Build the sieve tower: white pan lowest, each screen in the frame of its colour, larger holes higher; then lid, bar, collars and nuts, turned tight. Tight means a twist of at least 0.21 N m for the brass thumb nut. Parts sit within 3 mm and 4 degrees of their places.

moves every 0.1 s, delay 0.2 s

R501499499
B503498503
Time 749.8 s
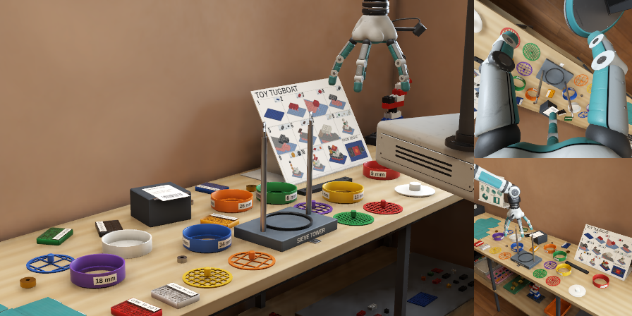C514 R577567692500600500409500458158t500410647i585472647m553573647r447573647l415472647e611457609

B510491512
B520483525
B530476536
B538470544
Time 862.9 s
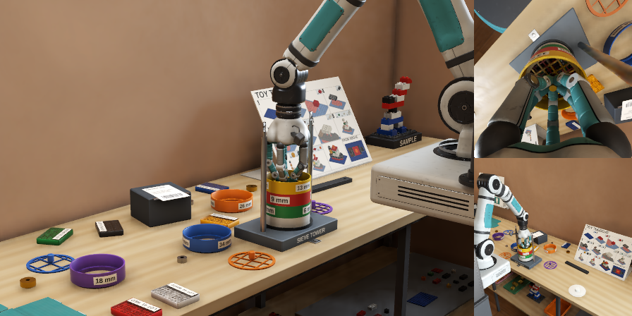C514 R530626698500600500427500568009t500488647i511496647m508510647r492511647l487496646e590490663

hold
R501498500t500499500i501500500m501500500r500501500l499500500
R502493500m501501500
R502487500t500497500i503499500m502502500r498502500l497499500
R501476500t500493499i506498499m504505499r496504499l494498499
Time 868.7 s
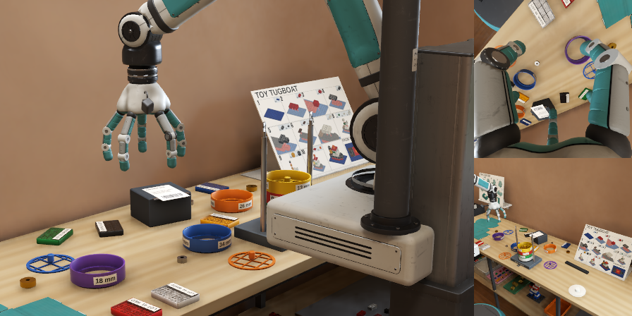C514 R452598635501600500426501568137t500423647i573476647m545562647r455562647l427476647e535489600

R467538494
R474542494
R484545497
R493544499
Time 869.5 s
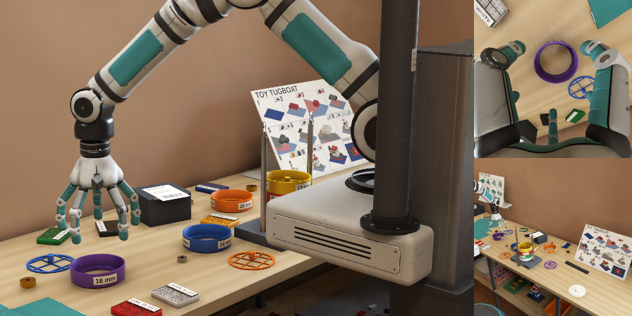C514 R430635630500600500426501568137t500423647i573476647m545562647r455562647l427476647e506510606

R501499500
hold
hold
R500507498t500502500i499500500m499499500r501499500l501500500
R498516496t500506500i496501500m497497500r503496500l504501500
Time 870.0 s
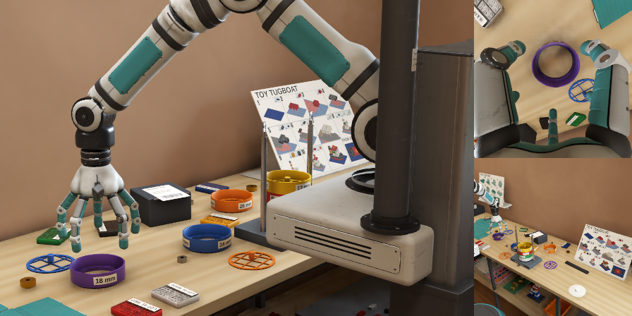C514 R430637630500600500426500568137t500423647i573476647m545562647r455562647l427476647e506510606

R498523496
R499525497i496502500m498496500r503496500l504501500
R500523499i496502500m498496500r503496500l504501500
R501519499t500501500i496502500m498496500r503496500l504501500
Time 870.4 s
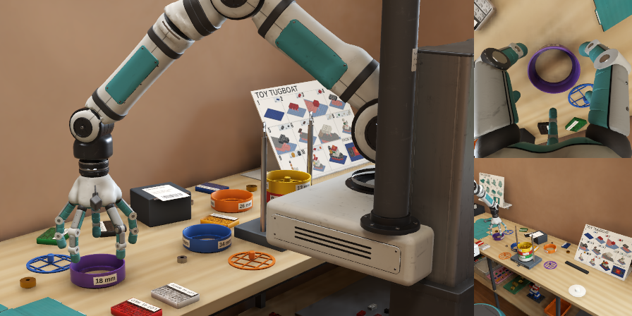C514 R429645629500600500427500568129t500428647i570477647m542559647r457559647l430477647e501515607

R501515500t500502500i496501500m497496500r503496500l504502500
R501510500t500503500i496501500m497496500r503496500l504502500
R501504500t500503500i495501500m497496500r503496500l504502500
R501500500t500503500m497496500r503496500l504501500
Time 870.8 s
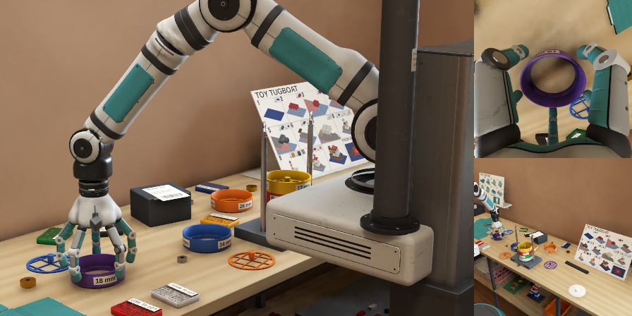C514 R428653629500600500426500568120t500430647i565479647m540555647r461554647l434479647e498520607

Rt500503500i495501500m497496500r503496500l505501500
Rt500504500i495502500m497496500r503496500l505501500
R501499500t500504500m497496500r503496500l505501500
Rt500504500i501500500m499500500r500501500l500501500
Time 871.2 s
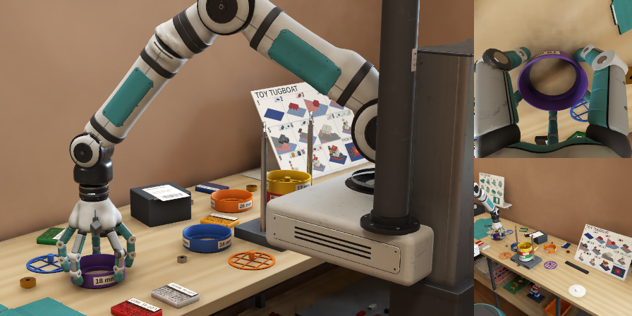C514 R428654629500600500426500568111t500434647i560480647m537550647r464550647l439480647e498520607

Rt500501500i497501500m498498500r502498500l502501500
Rt500505500i491503500m494492500r506492500l509503500
Rt500509500i484506499m490486499r510486499l516505499
Rt500511500i482506499m489485498r511485498l518505499
R501498500m490486498
R501494500i483506498l517506498
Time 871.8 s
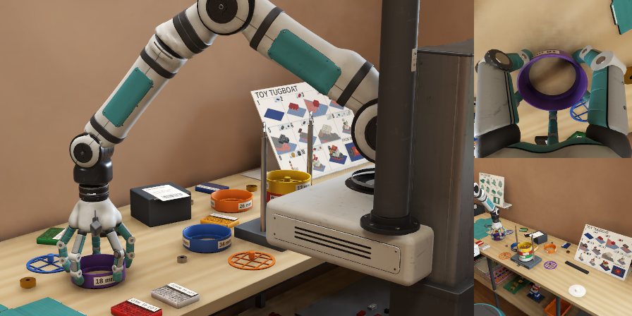C514 R428654629500600500426500568106t500437647i559480647m535548647r465548647l441481647e498520607

R501488500
R502478500
R504468501
R508458505
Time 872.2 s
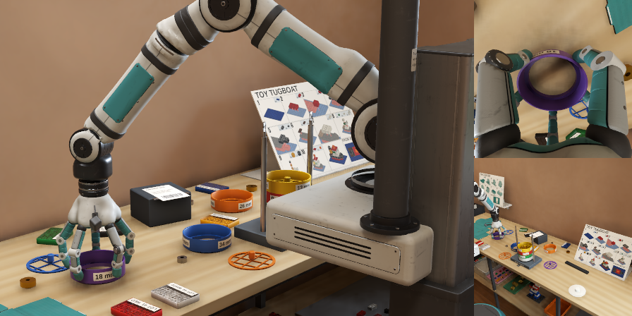C514 R428649629500600500426500568105t500437647i559480647m535548647r465548647l441481647e500517607

R515454510
R524456516
R530461520
R534465522
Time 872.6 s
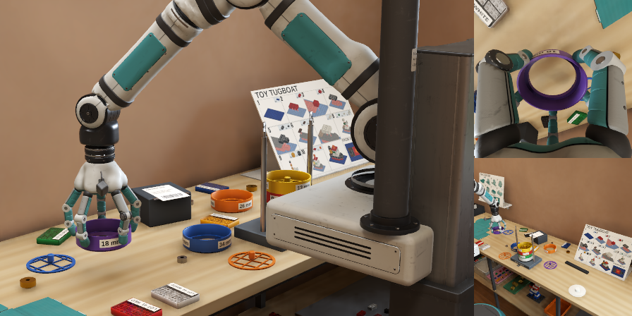C514 R434630633499600500426500568105t500437647i559480647m535548647r465548647l441481647e511505606

R536468524
R537469525
R537469524
R537468524
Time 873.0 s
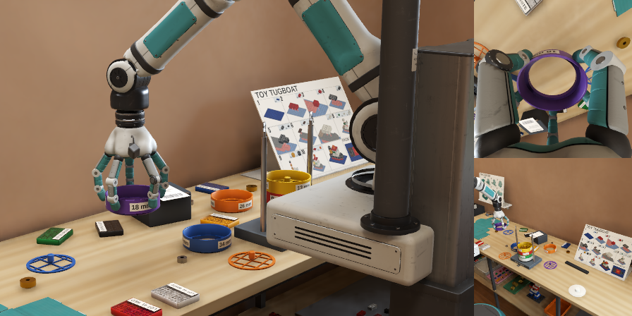C514 R450616644499600500426500568105t500437647i559480647m535548647r465548647l441481647e526495607

R537468525
R537469525
R537469524
R537469524
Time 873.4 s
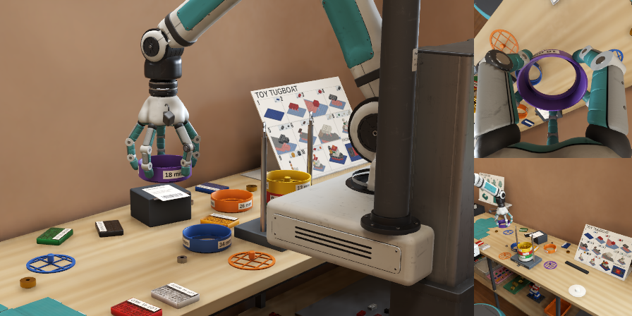C514 R466602655499600500426500568105t500437647i559480647m535548647r465548647l441481647e539489605

R537469524
R537469525
R537469525
R538470525
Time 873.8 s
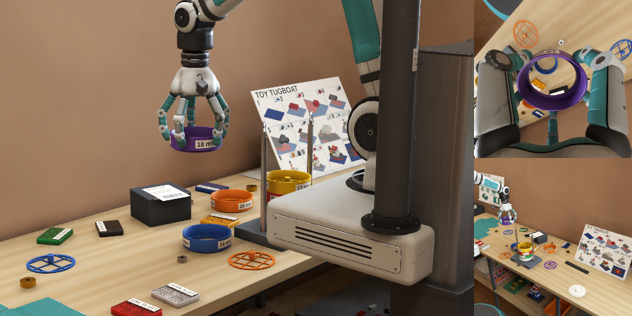C514 R482589666499600500426500568105t500437647i559480647m535548647r465548647l441481647e550485602

R539472525
R540474526
R540477527
R542481528
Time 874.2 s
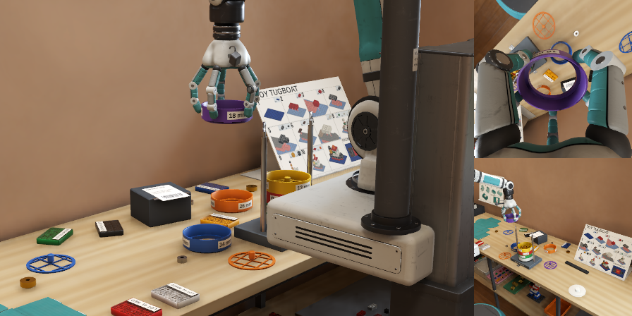C514 R496578676499600500426500568105t500437647i559480647m535548647r465548647l441481647e556484600

R543485529
R544492529
R543500528
R539514525
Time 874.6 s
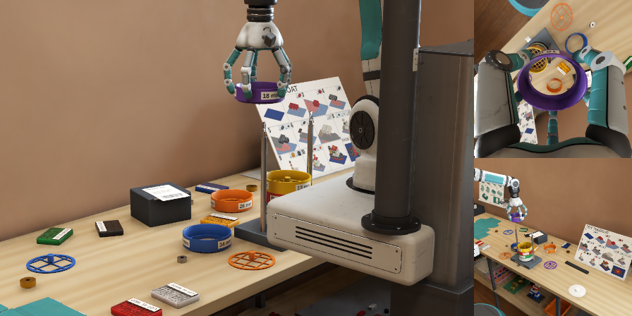C514 R517570690499600499426500568105t500437647i559480647m535548647r465548647l441481647e560484601

R531528521
R518541512
R507549504
R501549499
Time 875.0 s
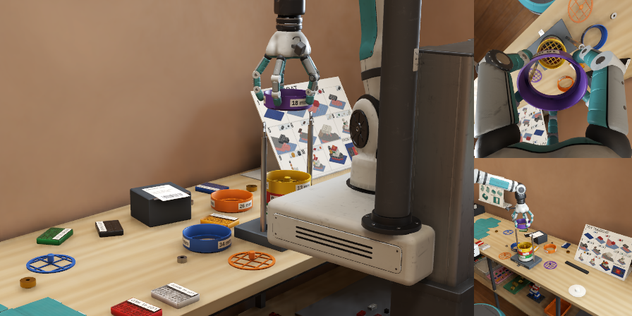C514 R531582699499600499426500568105t500437647i559480647m535548647r465548647l441481647e560485608

R500545498
R500535499
R500523499
R501510499
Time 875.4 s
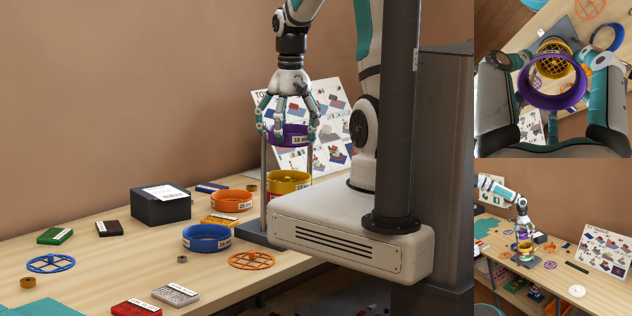C514 R531602699500600499426500568105t500437647i559480647m535548647r465548647l441481647e558488616

R501502499
hold
hold
hold
hold
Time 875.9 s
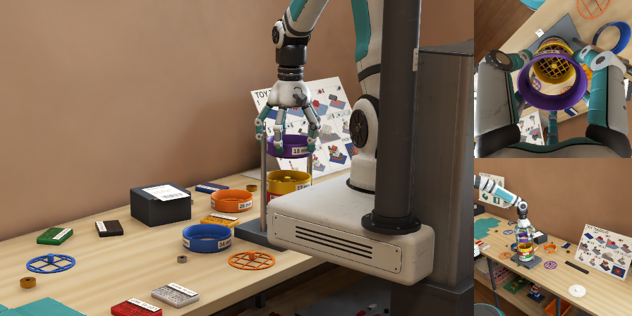C514 R531605699500600500426500568105t500437647i559480647m535548647r465548647l441481647e557488617

hold
hold
R500499498
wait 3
R501508500
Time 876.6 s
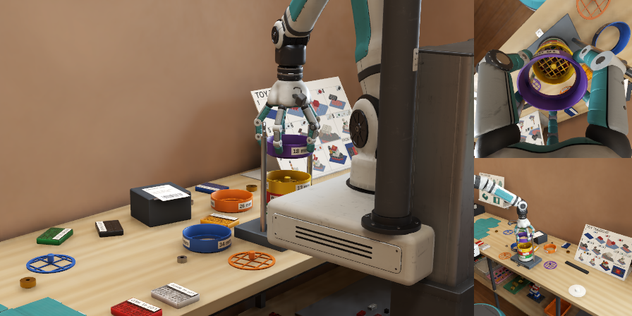C514 R531605699500600500426500568105t500437647i559480647m535548647r465548647l441481647e557488617

R500516500
R499522499
R499524499
R500520499
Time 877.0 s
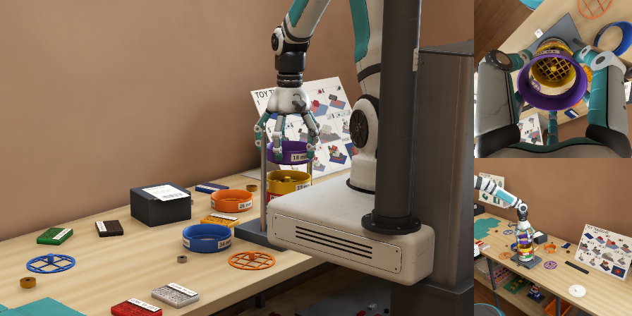C514 R530611699500600500426500568105t500437647i559480647m535548647r465548647l441481647e556490620

R500514499
R501510499
R501508499
R501504499
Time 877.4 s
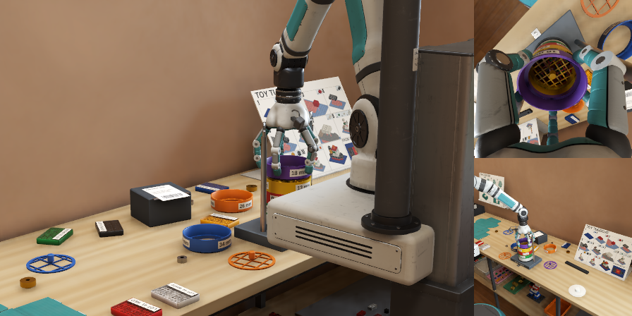C514 R530618699500600500426500568105t500437647i559480647m535548647r465548647l441481647e555491623

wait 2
Rt500508500i487505499m493490499r508490499l513504499
Rt500503500i496502500m498496500r503497500l504501500
Rt500499500i501500500m500501500r499500500l499500500
hold
Rt500499500m500501500r499500500
Rt500499500i501500500m501500500r500501500l499500500
Rt500497500i503499500m502502500r499503500l497499500
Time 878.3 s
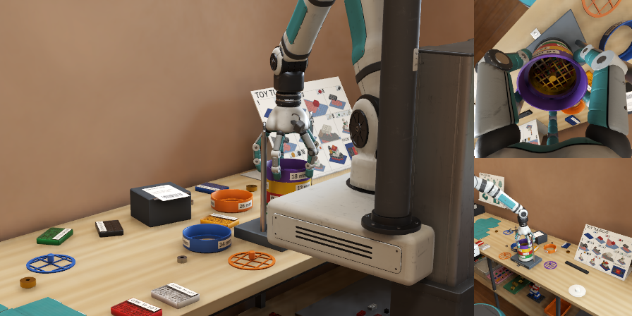C514 R530620699500600500426500568109t500435647i560480647m536550647r464549647l440480647e555492625

Rt500494500i507498500m505507500r495507500l494498500
Rt500496500i505499500m504506500
Rr497504500
Rl499500500
hold
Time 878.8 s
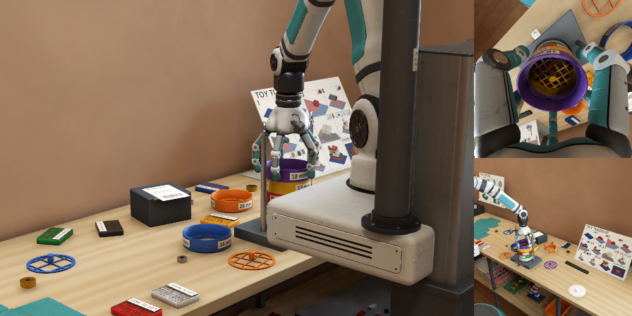C514 R530620699500600500426500568122t500430647i566479647m541556647r459556647l434478647e555492625

R501498499
R501494499
R501489499
R500482500
R500478500
R501479499
